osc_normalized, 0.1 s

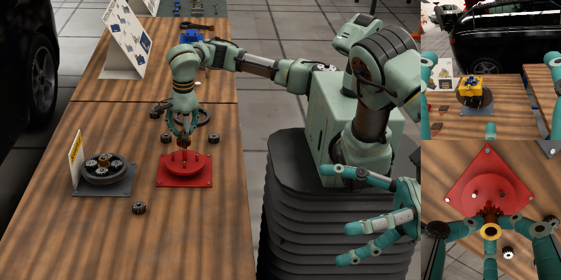R 467 -132 999, 1 0 -100, 22 -98 1, 22, tips 0 -18 145, 16 9 145, -17 9 146. L 217 591 1301, 98 2 -19, 11 -89 44, 142, tips 0 82 147, 71 -41 147, -71 -41 147. Base. Camera 432 1140 1793, -3 -84 -54, -100 2 2

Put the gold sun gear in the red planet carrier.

[0.000, 0.000, 0.000, 0.000, 0.000, 0.000, 0.90, 0.000, 0.000, 0.000, 0.000, 0.000, 0.000, 0.000, 0.000, 0.000, 0.000, 0.000, 0.000, 0.000, 0.000, 0.000, -1.00, 0.000, 0.000, 0.000, 0.000, 0.000, 0.000, 0.000, 0.000, 0.000, 0.000, 0.000, 0.000]
